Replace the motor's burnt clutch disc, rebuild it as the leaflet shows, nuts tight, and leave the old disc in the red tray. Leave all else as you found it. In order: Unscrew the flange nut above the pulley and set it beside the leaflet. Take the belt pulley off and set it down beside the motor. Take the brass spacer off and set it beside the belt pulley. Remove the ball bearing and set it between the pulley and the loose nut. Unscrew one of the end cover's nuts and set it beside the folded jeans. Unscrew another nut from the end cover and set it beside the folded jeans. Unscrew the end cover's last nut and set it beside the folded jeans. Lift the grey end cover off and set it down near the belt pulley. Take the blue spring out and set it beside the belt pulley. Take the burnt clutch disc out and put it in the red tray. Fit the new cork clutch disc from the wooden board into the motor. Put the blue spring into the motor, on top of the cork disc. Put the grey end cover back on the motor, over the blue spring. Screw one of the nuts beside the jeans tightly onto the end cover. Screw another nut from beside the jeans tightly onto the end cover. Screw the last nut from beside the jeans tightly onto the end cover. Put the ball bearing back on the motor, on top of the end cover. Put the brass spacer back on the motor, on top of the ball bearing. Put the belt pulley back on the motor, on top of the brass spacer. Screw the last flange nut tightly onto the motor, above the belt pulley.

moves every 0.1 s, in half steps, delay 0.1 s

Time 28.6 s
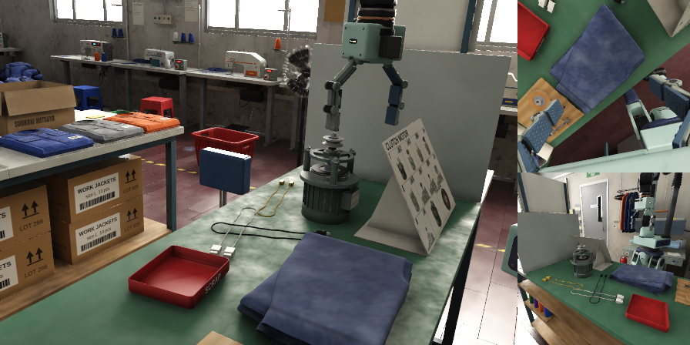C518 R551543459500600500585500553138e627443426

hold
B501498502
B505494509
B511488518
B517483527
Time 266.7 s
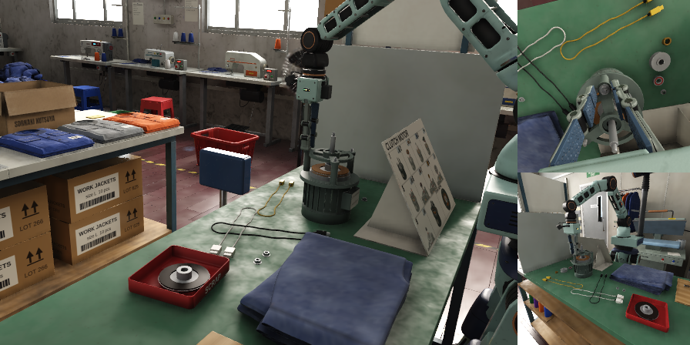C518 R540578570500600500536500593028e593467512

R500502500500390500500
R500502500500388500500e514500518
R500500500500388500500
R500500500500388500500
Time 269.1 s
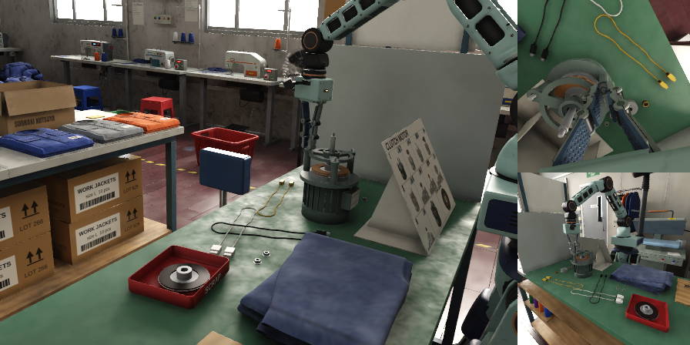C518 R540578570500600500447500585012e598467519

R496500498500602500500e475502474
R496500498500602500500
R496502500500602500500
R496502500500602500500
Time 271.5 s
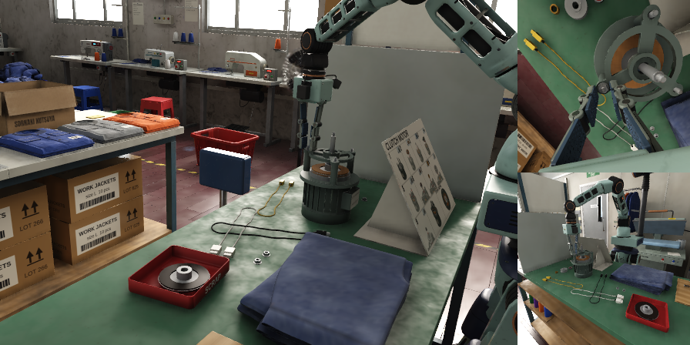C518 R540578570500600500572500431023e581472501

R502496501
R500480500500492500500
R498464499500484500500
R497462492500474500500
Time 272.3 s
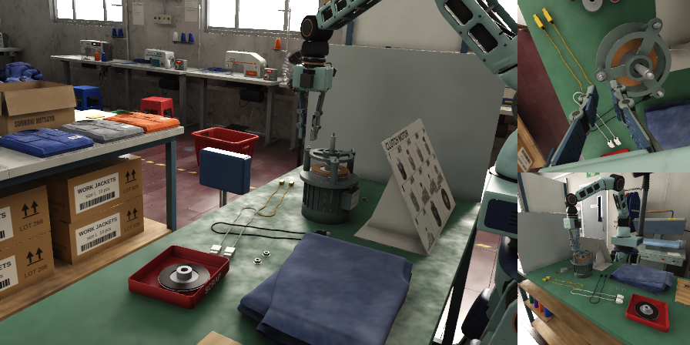C518 R538570566500600500589500455023e585467500

R486500460500462500500
R484500459500462500500
R484502459500462500500
R484502459500462500500
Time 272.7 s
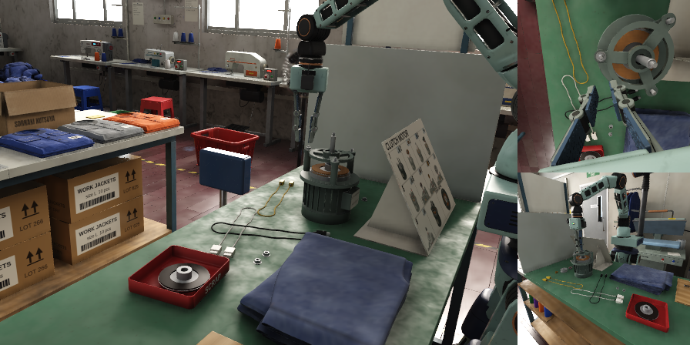C518 R535570558500600500598500483023e587464496

R486502460500462500500
R485504462500460500500
R484506464500462500500
R485510462498462499500
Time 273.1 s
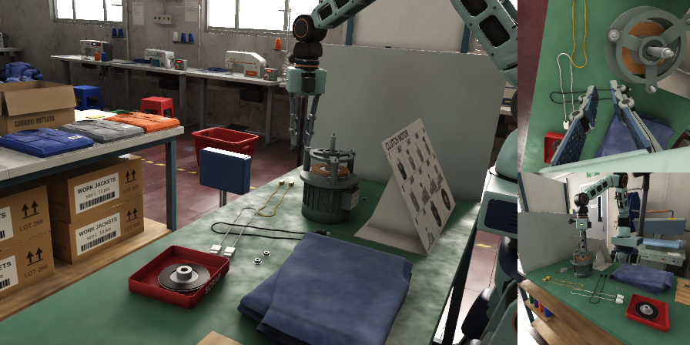C518 R531571549500600501599500512023e589462494

R487512463498462499500
R486514464500462500500
R486514464500462500500
R486516464500462500500
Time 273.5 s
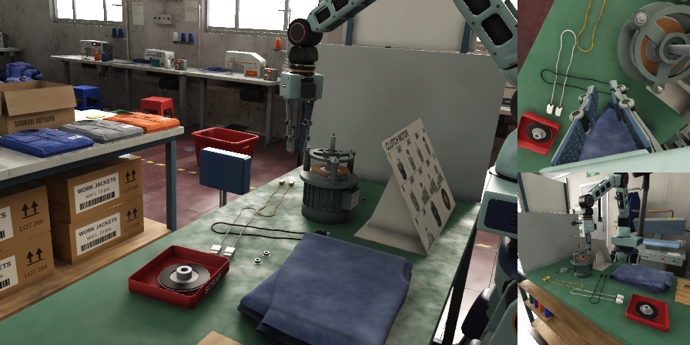C518 R528574541500600500592500540023e589462492

R488518465500462500500
R488520465500462500500
R487522467500462500500
R487524467499462502500
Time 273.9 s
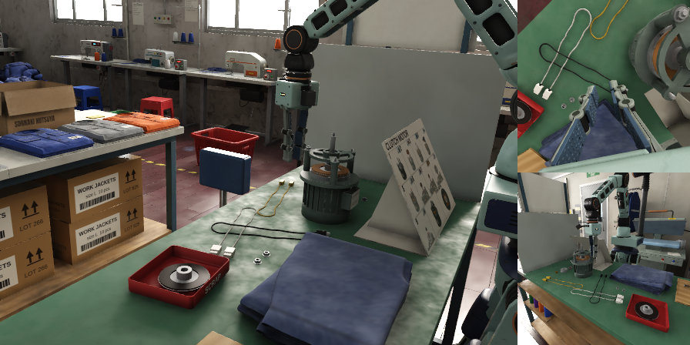C518 R525578534500600500576500565023e588462491

R489526468500460500500
R488526470500462500500
R487526467498462499500
R487526467500462500500
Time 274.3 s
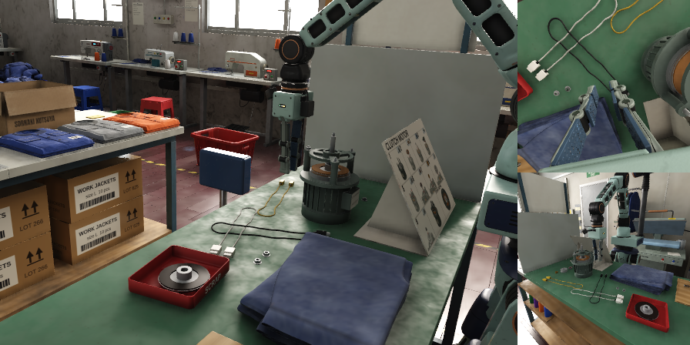C518 R523583527500600500555500584023e587463491

R487526467499462502500
R488526465499462502500
R488526470500462500500
R489526468500462500500
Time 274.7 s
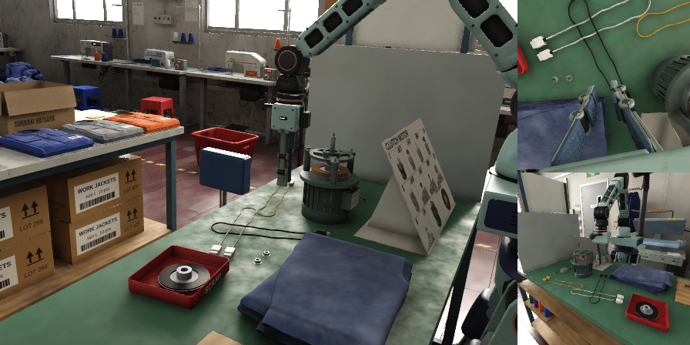C518 R520589519500600500528500596023e585465491

R487524467500462500500
R489524468500462500500
R486526469500462500500
R487526467500462500500
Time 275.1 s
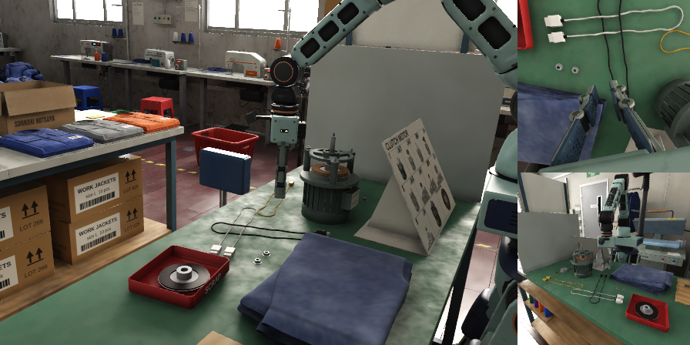C518 R517595513500600500500500600023e582468491

R489526468500460500500e486514493
R487526467499460502500
R486524469499462502500
R489526468500462500500
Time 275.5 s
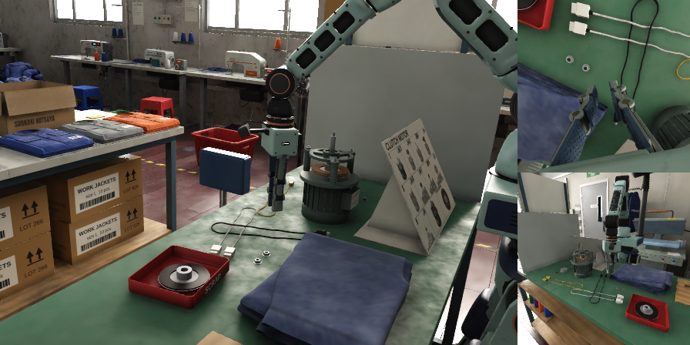C518 R515600505500600500470500595023e579471490

R489526468500462500500
R488526470500462500500
R489528472500462500500
R491530478499462502500
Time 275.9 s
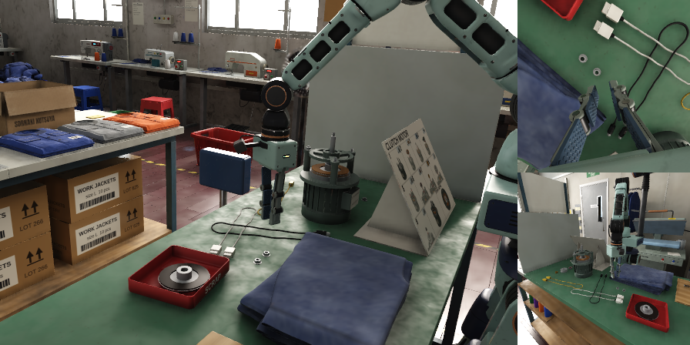C518 R512606499501600500444500583023e575475490

R494534484499462502500
R496538489500462500500
R498540495500464500500
R499532497500470500500
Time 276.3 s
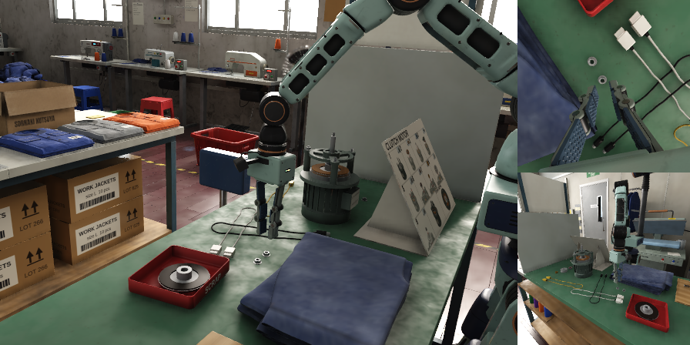C518 R511614495500600500423500563023e572479491

R500524500500476500500
R500514500
R500504500499496502500
hold
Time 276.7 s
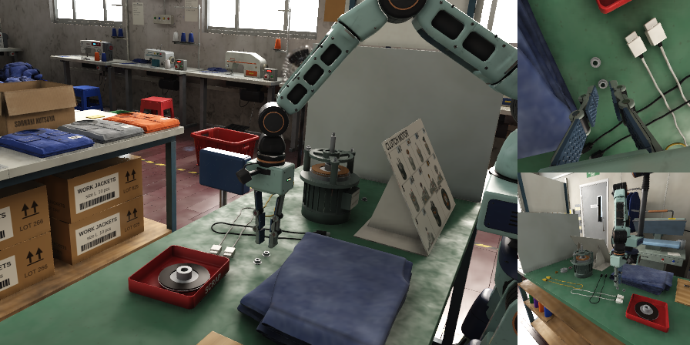C518 R511619495500600500414500552023e570483493

hold
R500520500
R501536498
R501536498
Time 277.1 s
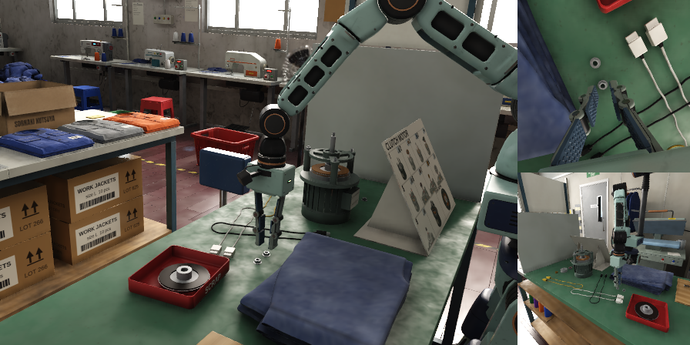C518 R511621495500600500414500551023e570484493

R498522499
R499512502
hold
R500500500
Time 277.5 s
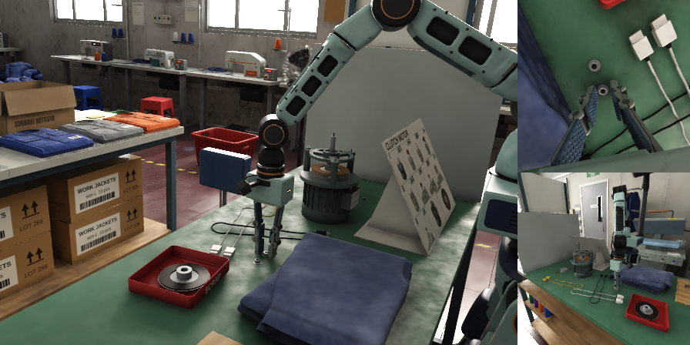C518 R511625495500600500414500551023e567487493

R501498498500500500477
hold
R500500500
hold
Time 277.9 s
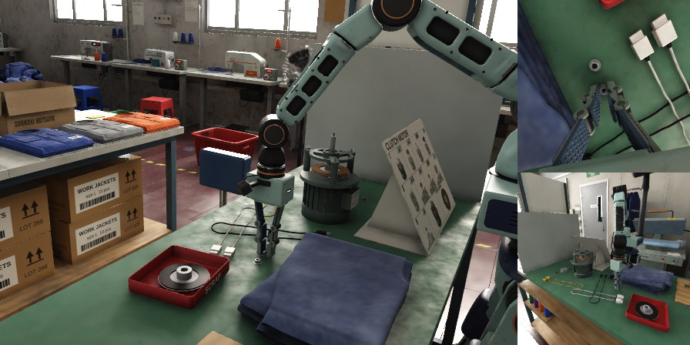C518 R511625495500600500414500551013e567487493

hold
hold
hold
hold
R500468500
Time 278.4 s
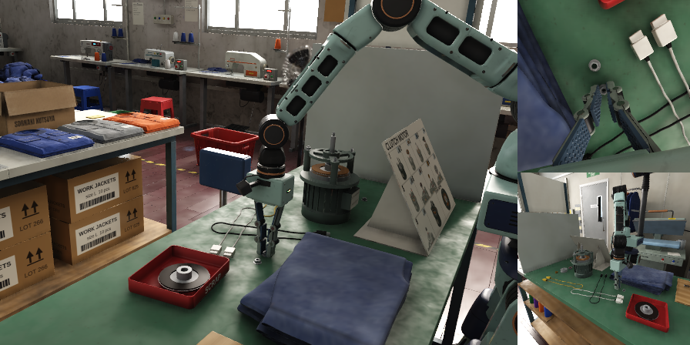C518 R511625495500600500414500551012e567487493

R502432501500498500500
R509408509500492500500
R521406521501488498500
R535414539501486498500
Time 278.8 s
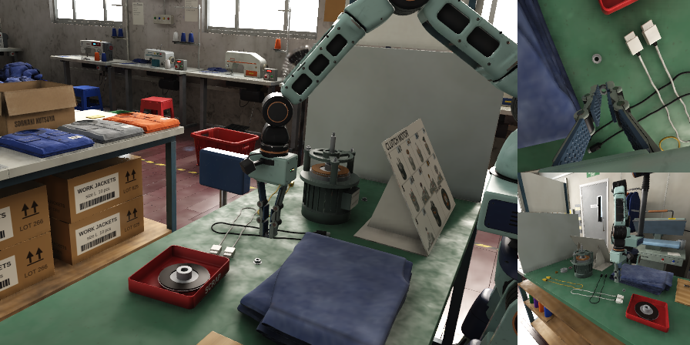C518 R512610496499600500412499548012e573479494

R551426556499486497500
R558434564499488497500
R560436564499488497500
R558436564501488498500
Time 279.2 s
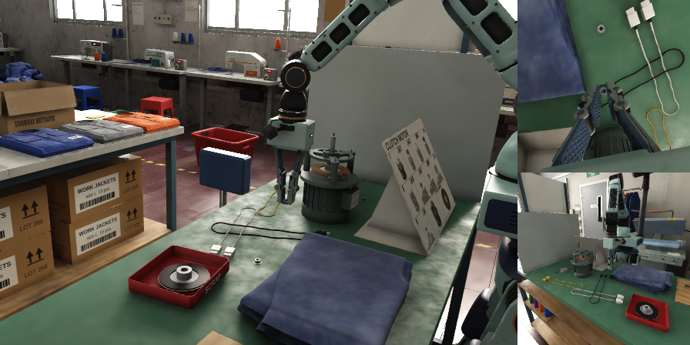C518 R523594508500600500408500539012e586466499

R560434564501486498500
R560434564501486498500
R558436564499488497500
R559440566499488497500
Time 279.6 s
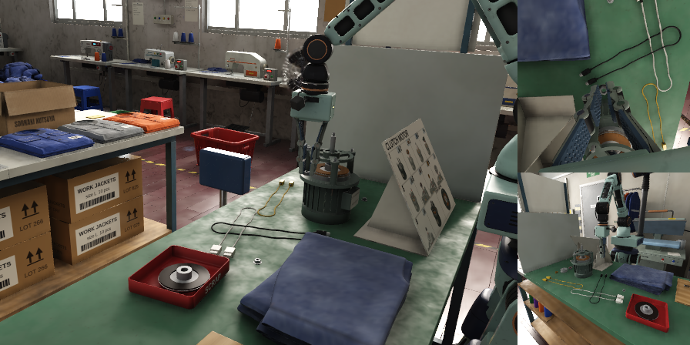C518 R536580522500600500405499530012e601456502

R561446567500486500500
R565460571500486500500
R567480572501488498500
R549510555501490498500
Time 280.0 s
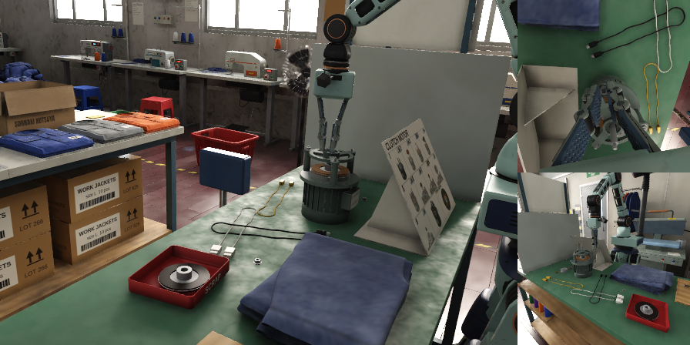C518 R550569537499600500402499520012e614451503

R527532531501492498500
R510526511501494498500
hold
R500500500
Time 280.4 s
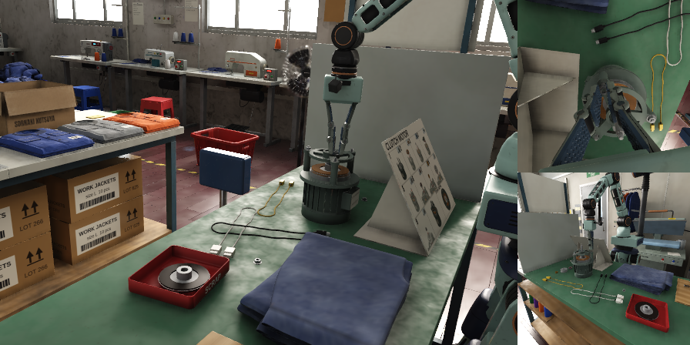C518 R555574543500600500401500515012e616451506

hold
hold
R501504498
R501508498
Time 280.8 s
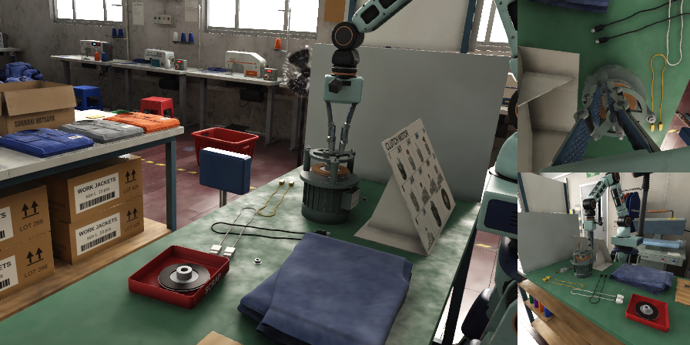C518 R555574543500600500401500515012e616451506

R498510499
R498508499
R500508500
R500510500
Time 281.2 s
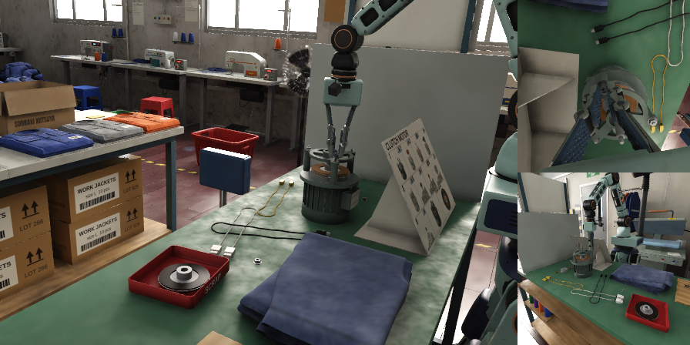C518 R555576543500600500401500515012e615452507

R500510500
R500510500
hold
R500500500500500500500
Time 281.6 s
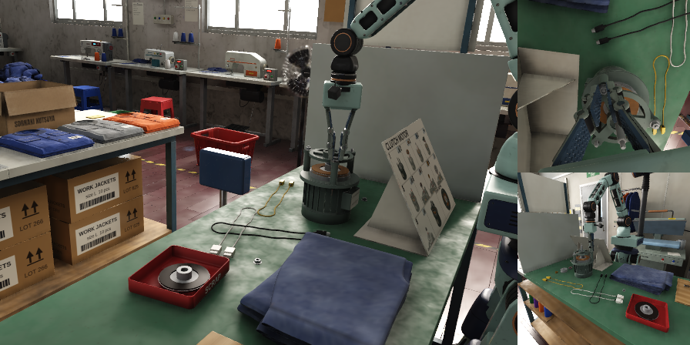C518 R555578543500600500401500515012e614452508

R499500502500500500500
hold
hold
hold
hold
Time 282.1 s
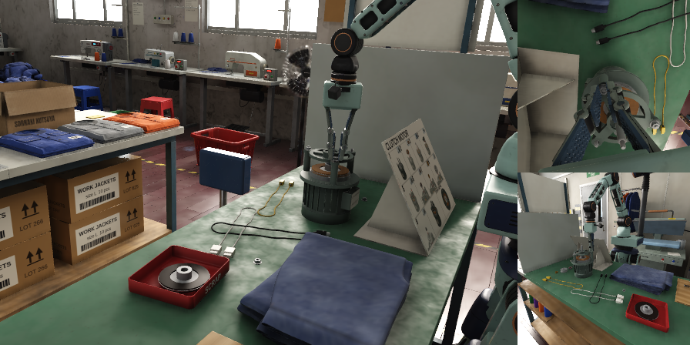C518 R555578543500600500401500515012e614452508

R499500502500508500500
R499500502502542501500
R499500502502580501500
R499500502500600500500
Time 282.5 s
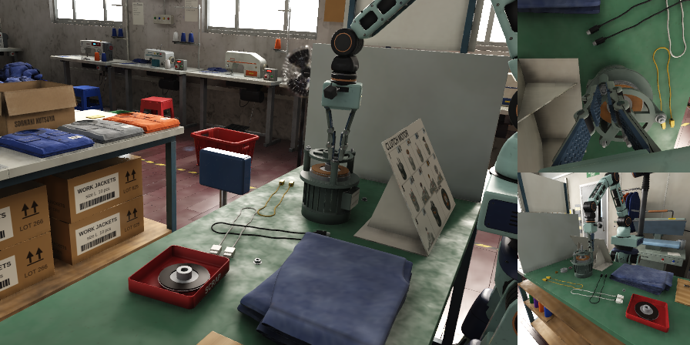C518 R555578543500600500406500535012e614452507

R499500502500602500500
R499500502502602501500
R500500500502602501500
R500500500500604500500
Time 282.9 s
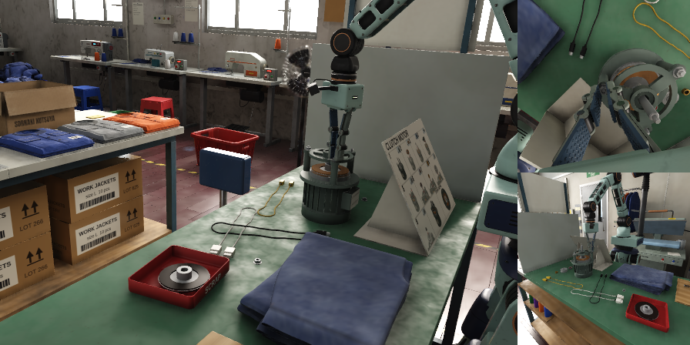C518 R555578543500600500457500590012e612452504

R500500500500602500500
R500500500500602500500
R500500500502600501500
R500500500502602501500
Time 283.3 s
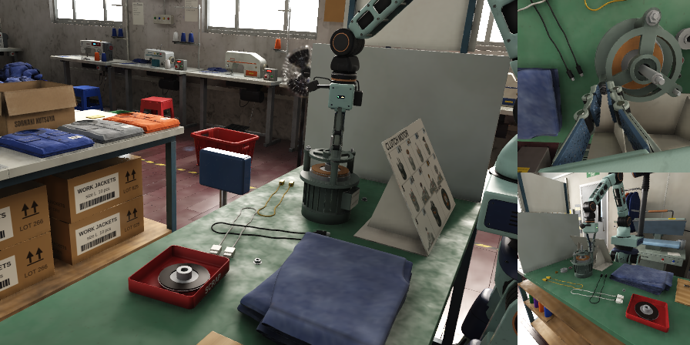C518 R555578543500600500532500595012e609452500

R500500500500602500500
R500500500500602500500
R498500499500602500500
R498502499500602500500
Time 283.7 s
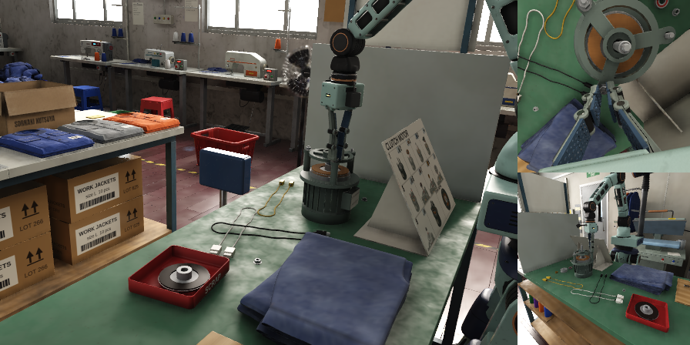C518 R555578543500600500589500546012e606452497

R498502499500600500500
R499502497500602500500
R499502497500602500500
R499502497500602500500
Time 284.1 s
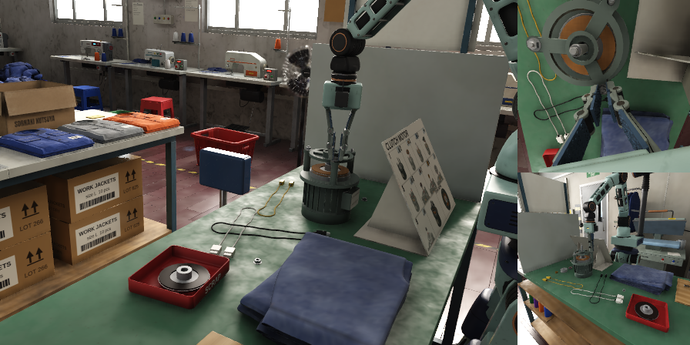C518 R555578543500600500596500471012e603453493

R499502497500600500500
R499502497500604500500e479508474
R499502497500602500500
R499502497500600500500
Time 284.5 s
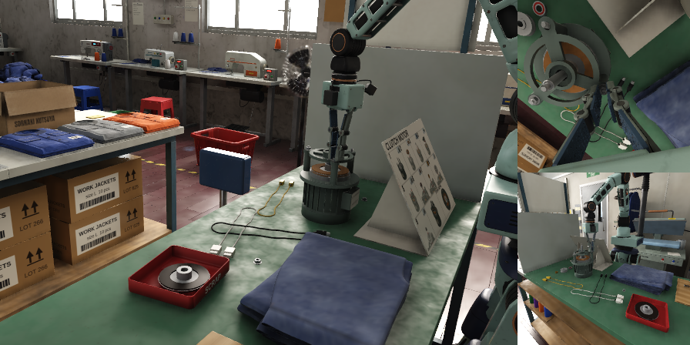C518 R556578543500600500549500413012e600454489

R499502497500594500500
R498502499500560500500
R498500499500520500516
R498500499500478500500
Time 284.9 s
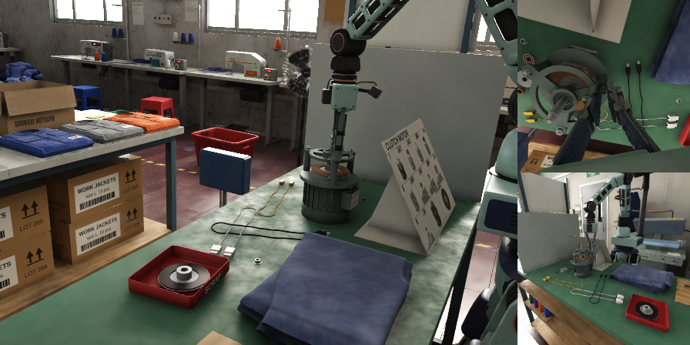C518 R556578543500600500496500400012e597455484

R498500499500448500500
R500500500500420500500
R500500500500398500500
R500500500500388500500
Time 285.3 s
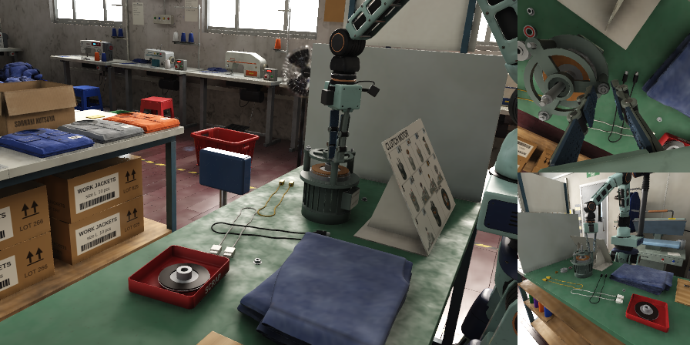C518 R555578543500600500540500408028e598455487

R502500501500390500500
R502500501500390500500
R500498500500388500500
R500500500500390500500
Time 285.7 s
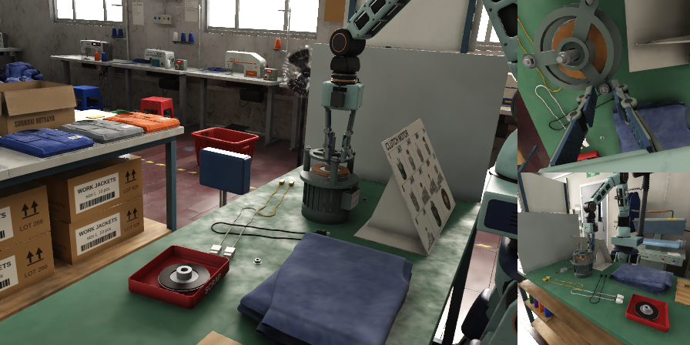C518 R555578543500600500595500469028e602453491

R500500500498390499500
R500500500498390499500
R500500500500388500500
R500500500500388500500
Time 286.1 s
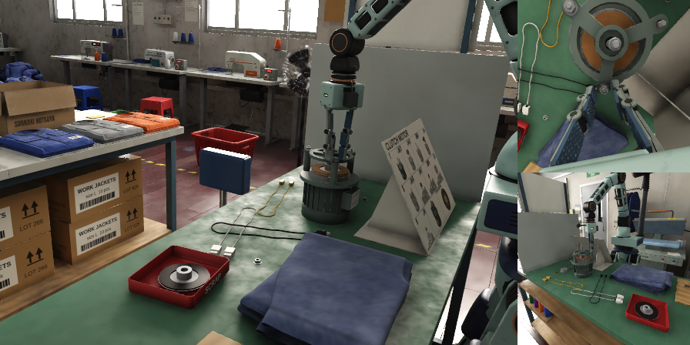C518 R555578543500600500587500549028e606452496

R500500500500390500500
R499500502500390500500
R500500500500390500500
R500500500500388500500
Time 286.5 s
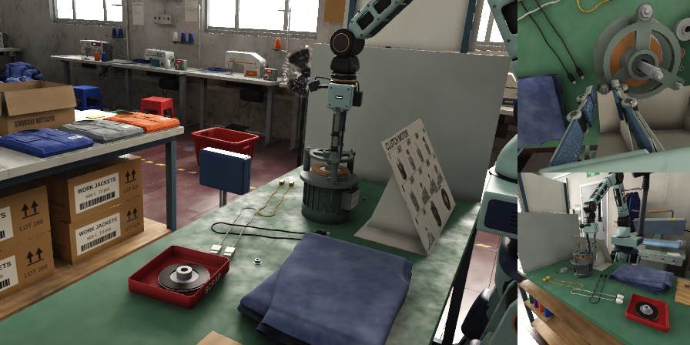C518 R555578543500600500522500597028e609452500

R500500500500388500500
R500500500500390500500
R500500500500390500500
R502502501500388500500
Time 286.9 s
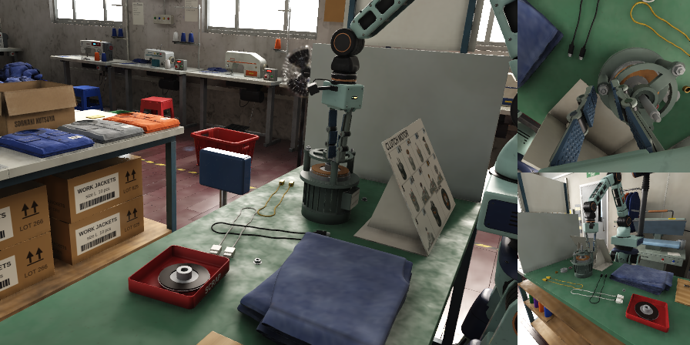C518 R555578543500600500443500582028e612452504

R502502501501390498500
R500500500501390498500
R498498499500390500500
R499500502498390499500
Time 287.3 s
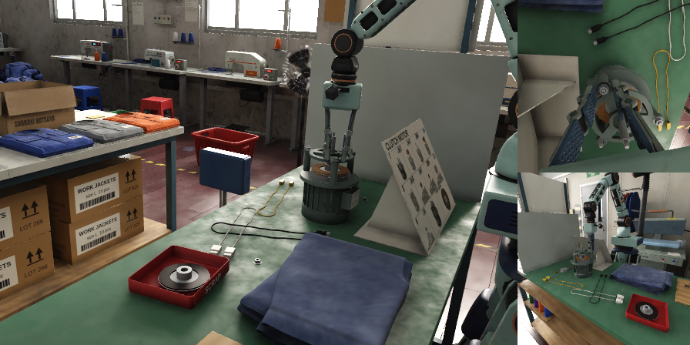C518 R555578543500600500401500513028e614452508

R502502501498396499472
R500500500500434500500
R500500500500476500500
hold
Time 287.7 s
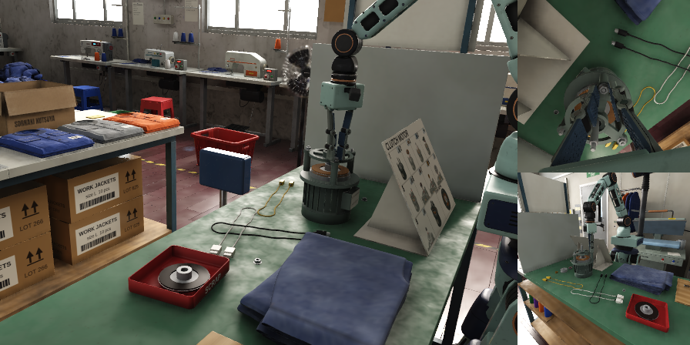C518 R555578543500600500411500454014e617453512

R500500500500500500500
hold
hold
hold
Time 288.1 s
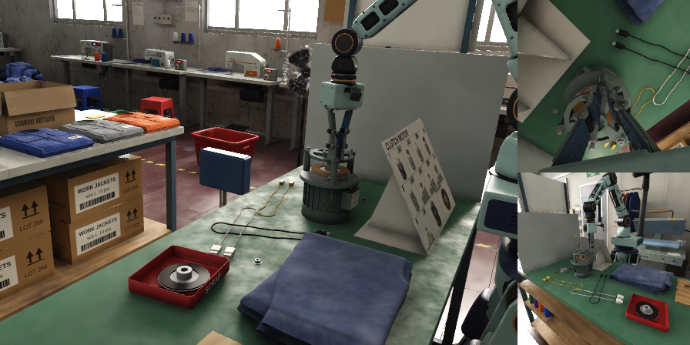C518 R555578543500600500412500453012e617453512

hold
R500500500500546500500
R500500500500590500500
R500500500500606500500
R500500500500608500500
